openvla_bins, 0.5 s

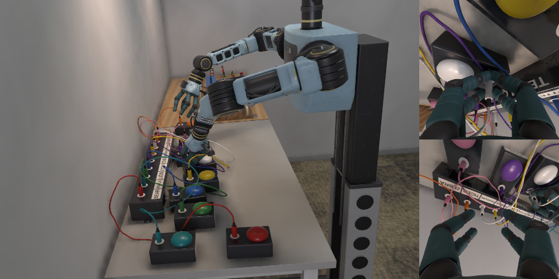R -117 -119 1619, -40 92 6, 51 28 -82, 45, tips 19 -31 131, 19 31 131, -19 30 131, -19 -30 131. L -70 79 1500, -24 70 67, -75 31 -59, 0, tips 19 7 127, 19 -3 126, -19 -12 130, -19 11 130. Base. Camera 705, -8 -92 -38

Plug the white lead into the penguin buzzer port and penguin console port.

128 128 128 128 128 128 104 128 128 128 128 128 128 128 128 128 128 128 128 125 129 127 124 167 139 0 128 128 128 128 128 128 128 128 128 128 128 128 128 128 128
